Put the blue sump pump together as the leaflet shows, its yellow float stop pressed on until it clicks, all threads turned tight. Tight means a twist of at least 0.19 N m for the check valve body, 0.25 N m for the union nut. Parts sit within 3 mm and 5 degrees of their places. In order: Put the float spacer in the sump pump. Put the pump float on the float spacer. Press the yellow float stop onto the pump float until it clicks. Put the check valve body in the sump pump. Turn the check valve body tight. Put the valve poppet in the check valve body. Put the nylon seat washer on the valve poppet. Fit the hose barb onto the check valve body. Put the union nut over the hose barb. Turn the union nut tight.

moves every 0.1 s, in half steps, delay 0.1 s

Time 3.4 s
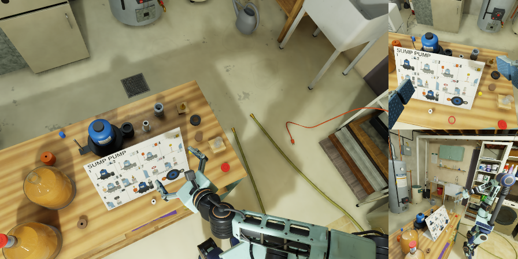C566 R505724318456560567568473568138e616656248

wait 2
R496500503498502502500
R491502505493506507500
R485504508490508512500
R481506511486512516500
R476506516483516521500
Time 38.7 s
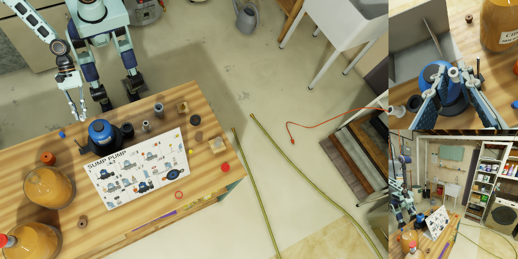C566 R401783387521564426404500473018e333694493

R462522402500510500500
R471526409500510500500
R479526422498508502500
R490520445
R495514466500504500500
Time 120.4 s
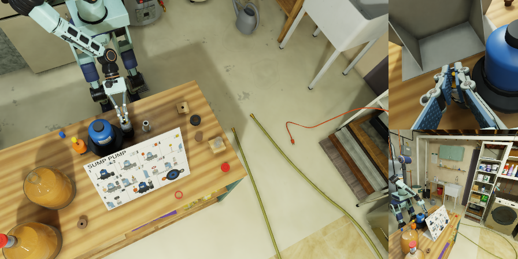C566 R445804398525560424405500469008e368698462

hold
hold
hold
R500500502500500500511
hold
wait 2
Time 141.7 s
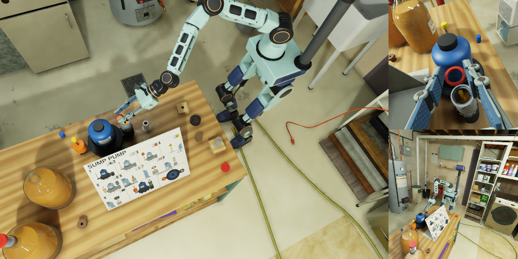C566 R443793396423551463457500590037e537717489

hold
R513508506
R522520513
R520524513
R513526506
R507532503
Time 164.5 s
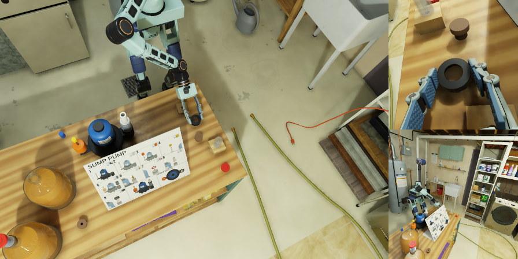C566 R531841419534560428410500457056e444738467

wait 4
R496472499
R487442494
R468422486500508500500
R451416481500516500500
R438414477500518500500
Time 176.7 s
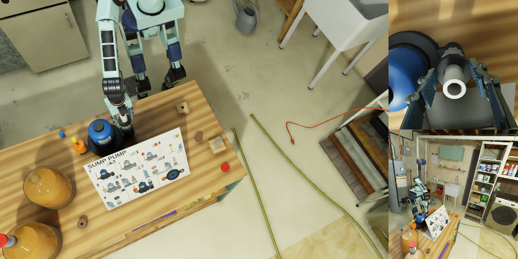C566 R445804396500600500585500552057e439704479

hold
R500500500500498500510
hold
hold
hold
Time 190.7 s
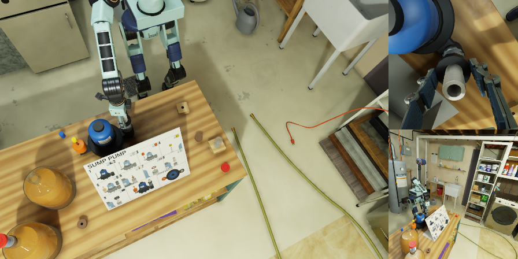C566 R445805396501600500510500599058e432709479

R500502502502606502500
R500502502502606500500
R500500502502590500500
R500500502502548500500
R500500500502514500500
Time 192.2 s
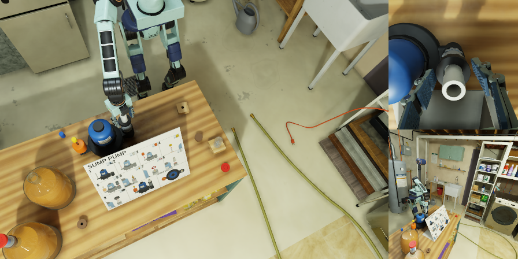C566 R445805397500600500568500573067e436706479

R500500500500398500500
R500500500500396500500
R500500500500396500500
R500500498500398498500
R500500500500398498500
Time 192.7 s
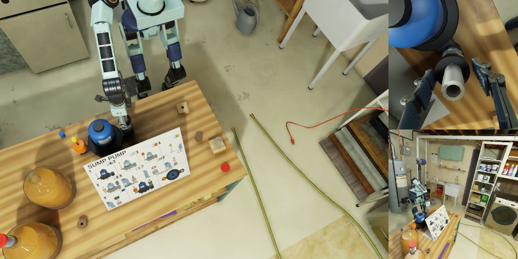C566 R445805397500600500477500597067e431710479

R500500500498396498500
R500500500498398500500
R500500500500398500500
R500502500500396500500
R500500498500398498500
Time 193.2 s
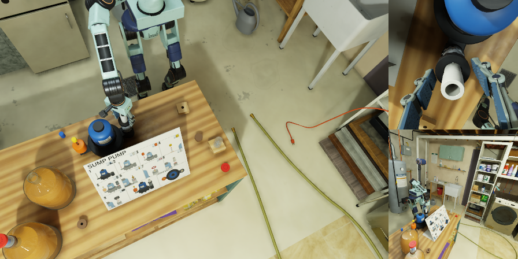C566 R445805397500600500407500536067e427714480

R500498500500398498500
R500500500498398500500
R500500500498398500500
R500500500500398500500
R500502500500396500500
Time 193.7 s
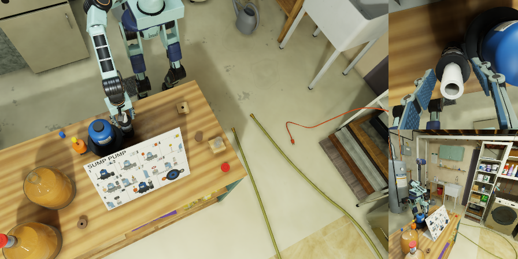C566 R445805397500600500418500443067e424717480

R500500500500396498500
R500500500500396498500
R500502500500398500500
R500500500500398500500
R500500500500398500500
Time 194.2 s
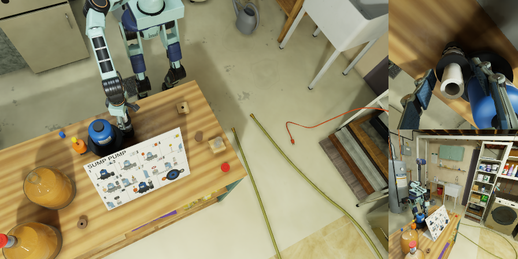C566 R445805396500600500502500400067e422721480

R500500500500398500500e490520501
R502500500500398498500
R500500500500398498500
R498500500498398500500
R498500500498414500500
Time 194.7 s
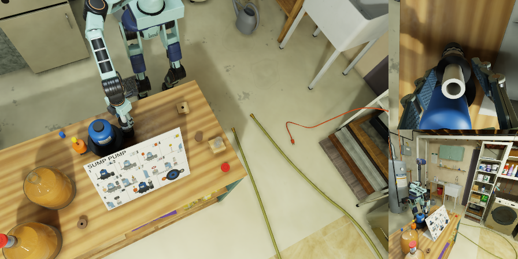C566 R445805396501600500583500445067e420726480

R500500500500452500500
hold
hold
R500500500500500500487
hold
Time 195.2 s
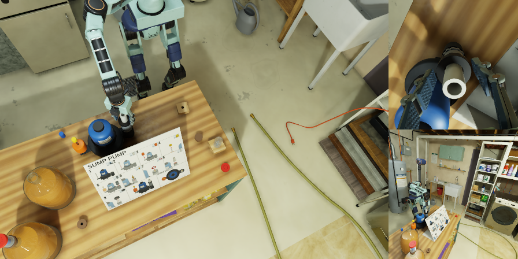C566 R445805396500600500596500473067e419727480

hold
hold
R498502500500518500500
R500502500500558500500
R500502500502592502496
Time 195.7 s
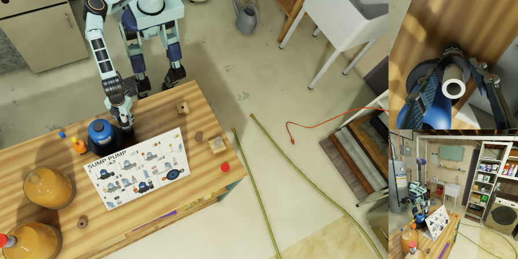C566 R445805396501600500593499463057e419726480

R500502500502606500500
R498502500500608502500
R498502500500608502500
R498502500502606502500
R498502500502606502500e508492499
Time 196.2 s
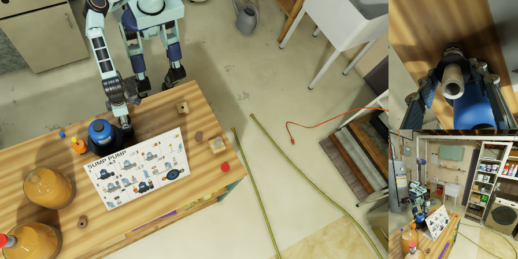C566 R445805396501600500520500402057e421723480

R500500502502608502500
R500500502500606500500
R500500502500606500500
R500500500502606502500
R500500500502606502500
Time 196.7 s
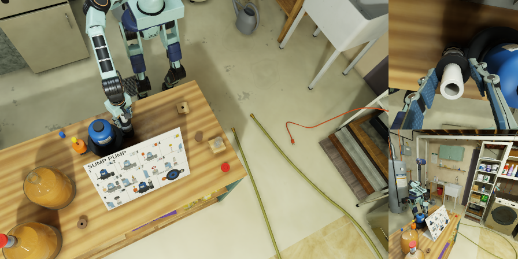C566 R445805396501600500428500431057e422719480

R500500500500606500500
R500500500500606500500
R500500500502606502500
R500500500502606502500
R500500500500606502500
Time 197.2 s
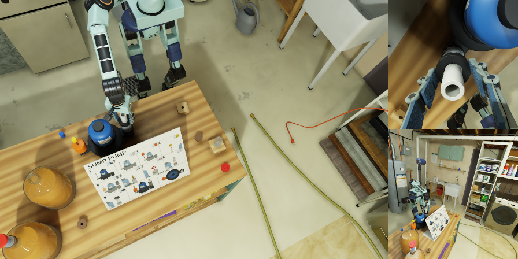C566 R445805396501600501403500524057e426715480

R498500500500606502500e510488501
R498500500500606502500
R498500500500606502500
R498500500502608502500
R498502500502606502500
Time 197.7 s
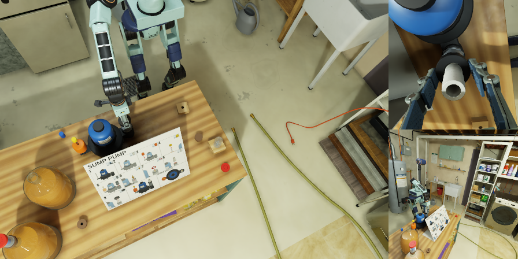C566 R445805396501600500469501595056e429711480

R498502502502606502500
R498500502502600502500
R498500502502578502500
R498500502502562502500
R498502502502556502500
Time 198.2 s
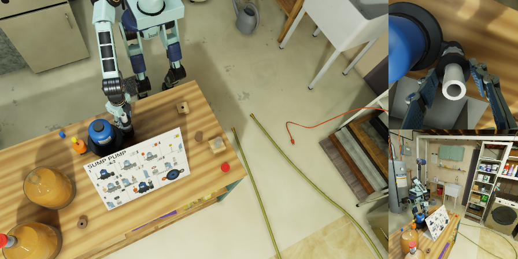C566 R445805396501600499552500586056e434707479

R498502502502548502500
R498500502502526500500
hold
hold
R498500502502514500500
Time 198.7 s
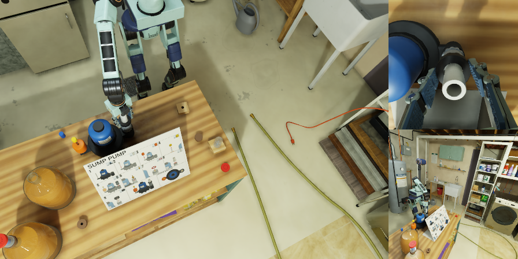C566 R445805396500600499573500569056e436706479

R498500502502526500500
R498500502502520500500
hold
hold
R500500502500504500510
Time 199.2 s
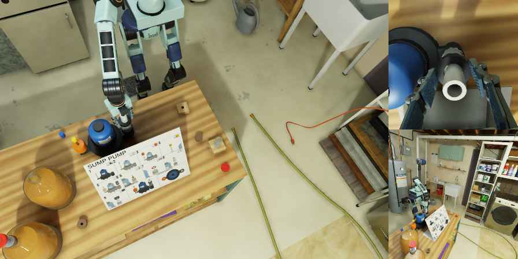C566 R445805396501600500580499560057e437706479

hold
R500500500500502500500
hold
R500500500500494500500
R500500500500464500500
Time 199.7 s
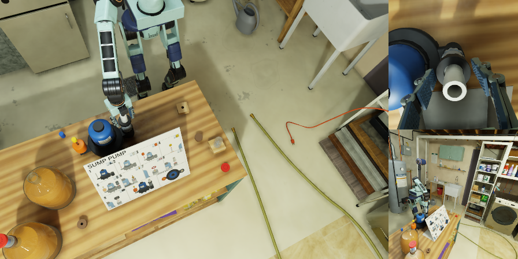C566 R445805396500600500580500559067e437706479

R500500500500432500500
R502500500500418500500
R502500500500414500500
R500500500500414500500
R498500500500414498500
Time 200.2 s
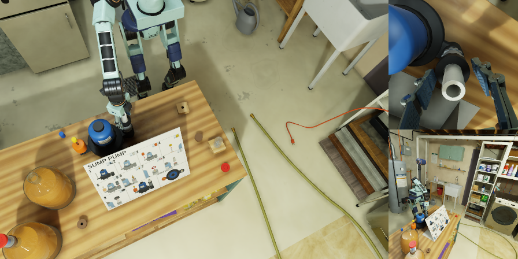C566 R445805397500600500526500596067e434708479

R500500500500414498500
R500502498498422500500
R502500500498450500500
hold
R500500500
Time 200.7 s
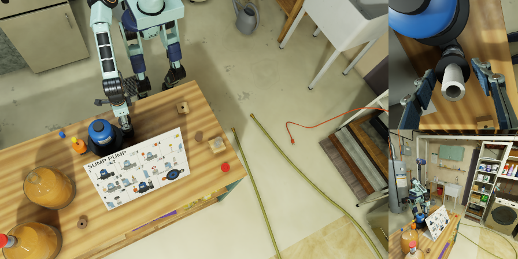C566 R445805397500600500464500593067e430710479

hold
R500494500
R500464500
R500430500500500500503
R500414500
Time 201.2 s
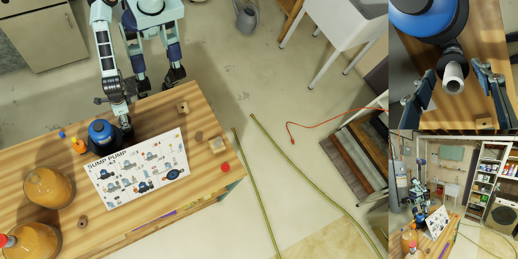C566 R445800396500600500465500594067e430709480

R498416502500498502500
R501440508497490507500
R502462512494482513500e497464525
R502480516490476518500e496460529
R503488518488474518500e501452534
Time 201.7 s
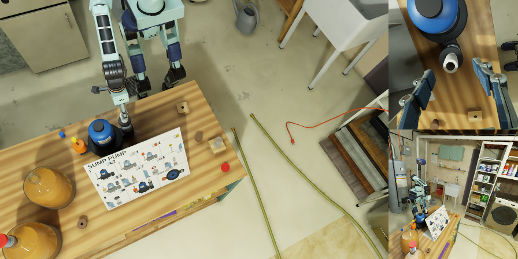C566 R445783398494600496456501590070e432699485

R503490520487472520500
R501488522487472520500
R501488524489472520500
R503488524488472518503
R503488522484472516500
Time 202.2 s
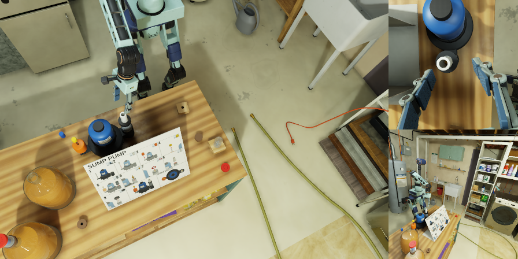C566 R446780404478595480433501575070e433686495

R501490518482472513503
R502492516479472511500
R504492516479472509500
R504490516479474509500
R502490516479474511505
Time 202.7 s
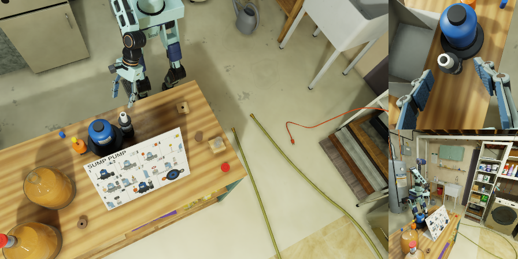C566 R447778409476587456416504554075e436673509

R503492518479472511500e521470546
R503490518479472511500
R503490518479472509500
R505490520479474509504
R503494518483476508500
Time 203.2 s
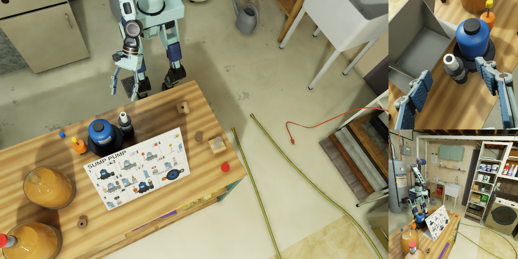C566 R447775414482573434405503530082e442665521

R504494514485478508500
R503494508489484506500
R503494504492492503500
R500498500496496501500
hold
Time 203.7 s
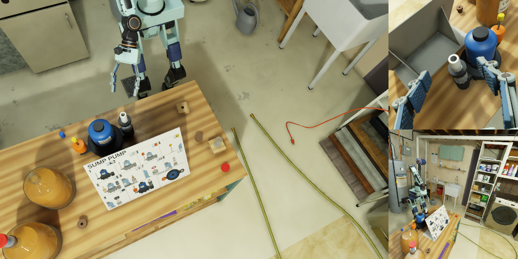C566 R448774417488565425401500516084e437665527

R498500500
hold
hold
hold
hold
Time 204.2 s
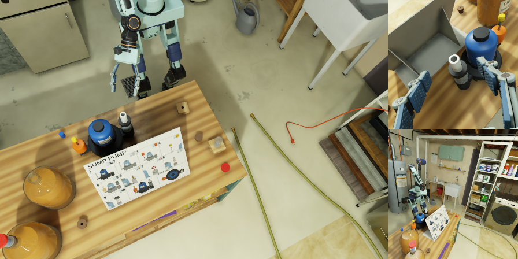C566 R448774417489565425401500515084e436665527

hold
hold
hold
hold
hold
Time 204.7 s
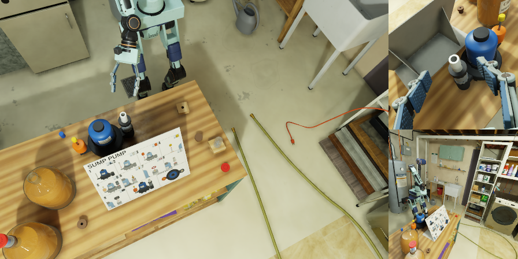C566 R448774417489565425401500515084e436665527

done
